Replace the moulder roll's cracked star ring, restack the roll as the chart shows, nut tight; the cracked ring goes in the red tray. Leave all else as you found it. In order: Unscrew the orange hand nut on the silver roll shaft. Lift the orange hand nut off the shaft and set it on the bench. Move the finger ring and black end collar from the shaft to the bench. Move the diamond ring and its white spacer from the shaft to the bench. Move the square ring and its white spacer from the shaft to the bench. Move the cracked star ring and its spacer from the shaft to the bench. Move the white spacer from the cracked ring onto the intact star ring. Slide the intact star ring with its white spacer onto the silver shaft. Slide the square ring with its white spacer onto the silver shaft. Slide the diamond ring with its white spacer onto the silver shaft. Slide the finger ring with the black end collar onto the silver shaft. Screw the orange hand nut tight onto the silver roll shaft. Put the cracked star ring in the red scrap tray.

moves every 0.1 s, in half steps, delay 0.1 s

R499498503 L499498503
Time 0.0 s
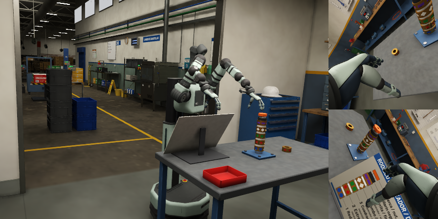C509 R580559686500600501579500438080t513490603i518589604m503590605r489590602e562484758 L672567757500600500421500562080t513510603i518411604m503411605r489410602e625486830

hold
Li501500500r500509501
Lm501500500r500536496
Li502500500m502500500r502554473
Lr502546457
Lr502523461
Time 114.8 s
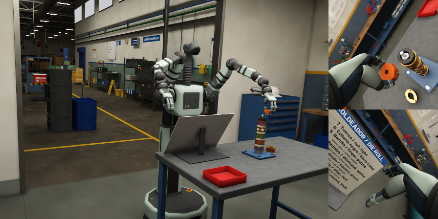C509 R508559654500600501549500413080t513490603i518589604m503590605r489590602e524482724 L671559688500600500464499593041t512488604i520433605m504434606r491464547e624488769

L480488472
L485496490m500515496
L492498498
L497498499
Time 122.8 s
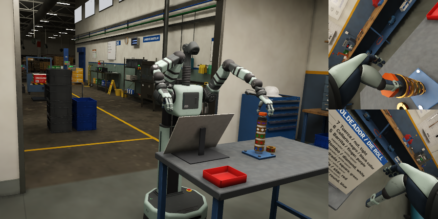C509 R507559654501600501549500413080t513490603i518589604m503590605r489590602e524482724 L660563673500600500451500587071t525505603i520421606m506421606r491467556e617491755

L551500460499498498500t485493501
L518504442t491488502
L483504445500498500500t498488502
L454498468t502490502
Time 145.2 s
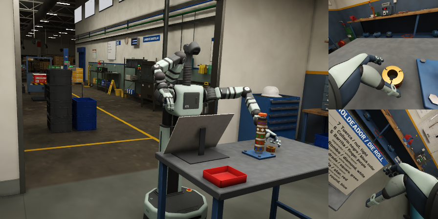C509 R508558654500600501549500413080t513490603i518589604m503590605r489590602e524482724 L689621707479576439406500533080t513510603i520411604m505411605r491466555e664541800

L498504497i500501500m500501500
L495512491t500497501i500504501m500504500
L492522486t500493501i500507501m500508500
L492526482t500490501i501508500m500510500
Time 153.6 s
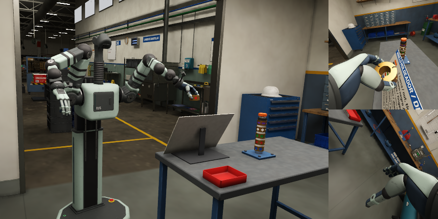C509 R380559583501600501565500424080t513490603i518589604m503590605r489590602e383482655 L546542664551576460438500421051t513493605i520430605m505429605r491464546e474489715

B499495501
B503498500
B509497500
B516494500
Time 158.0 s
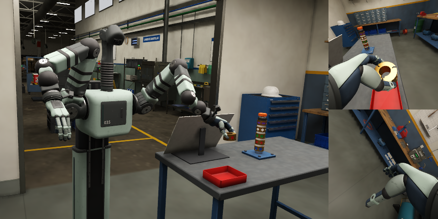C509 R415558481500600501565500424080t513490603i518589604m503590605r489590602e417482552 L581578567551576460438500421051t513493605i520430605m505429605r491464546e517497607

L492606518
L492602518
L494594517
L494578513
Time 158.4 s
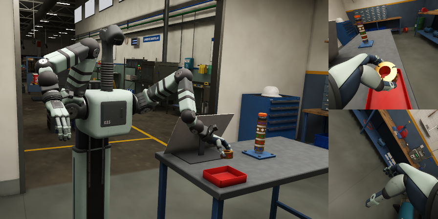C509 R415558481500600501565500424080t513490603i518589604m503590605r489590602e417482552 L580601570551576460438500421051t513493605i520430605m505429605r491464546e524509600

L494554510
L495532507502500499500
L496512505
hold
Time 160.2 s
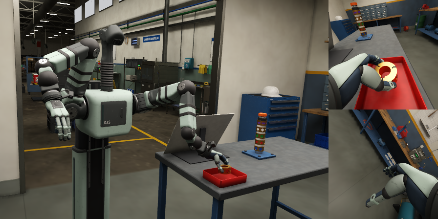C509 R415559481500600501565500424080t513490603i518589604m503590605r489590602e417482552 L579620572551577461438500421051t513493605i520430605m505429605r491464546e528525592

L497528502
L497518502
L497506502
hold
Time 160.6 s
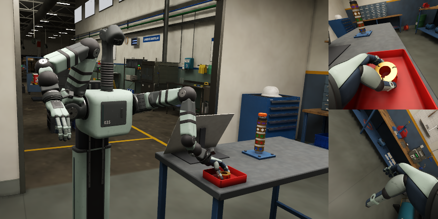C509 R415558481500600501565500424080t513490603i518589604m503590605r489590602e417482552 L580627572551577461438500421051t513493605i520430605m505429605r491464546e528531589

hold
L498498501t501476496i498511499m500514497
Lt500492500i499504500m500505500
Lt500501500i500499500m500499500
hold
Li500499500m500499500
L498496501t501500500i500499500m500499500
L498488501t500502500i500497500m500497500
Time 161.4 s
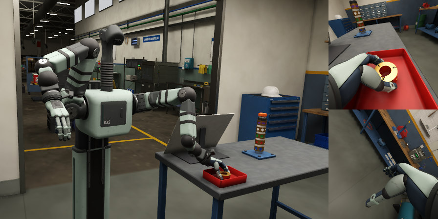C509 R415559481500600501565500424080t513490603i518589604m503590605r489590602e417482552 L579627572551577461438500421056t513496604i520428605m505427605r491464546e529532589

L498478501t500507500i500493500m500493500r500501503
L497462502t499508500i500490500m500491500r500501504
L495444503t499509500i500490500m500490500r500501504
L490432506t500506500i500492500m500492500r500501505
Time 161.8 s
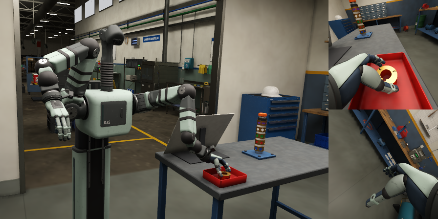C509 R415559481500600501565500424080t513490603i518589604m503590605r489590602e417482552 L579621572551577460438500421070t513502605i520419606m505419605r491465549e528528591

L482424508i500497500m500496500r500501505
L470422512t500501500m500499500
L463422516
L463430516
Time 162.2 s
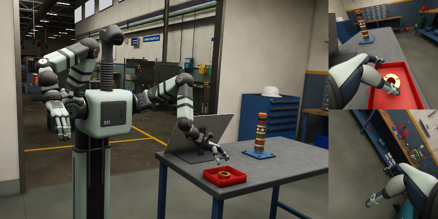C509 R415559481500600501565500424080t513490603i518589604m503590605r489590602e417482552 L575606574551577460438500421080t513507604i520414606m505414605r491466555e525515596

L469440515e485456529
L478458510
L488476507r500500501
L495490503
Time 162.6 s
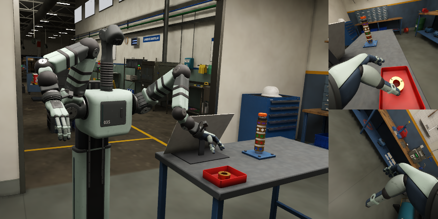C509 R415558481500600501565500424080t513490603i518589604m503590605r489590602e417482552 L569595576551577460438500421080t513507604i520414606m505414605r491466555e521505602

hold
L498498501
hold
hold
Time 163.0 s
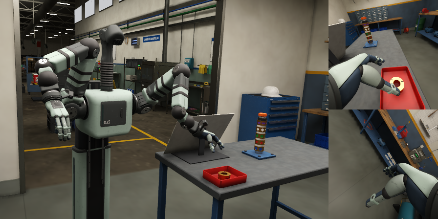C509 R415559481500600501565500424080t513490603i518589604m503590605r489590602e417482552 L569594576551577461438500421080t513507604i520414606m505414605r491466556e521504603

hold
hold
hold
hold
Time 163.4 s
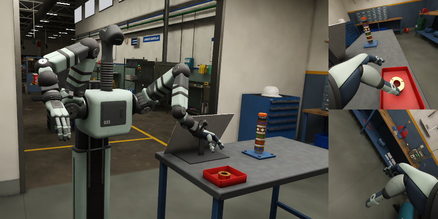C509 R415559481500600501565500424080t513490603i518589604m503590605r489590602e417482552 L569594576551577461438500421080t513507604i520414606m505414605r491466556e521504603

done
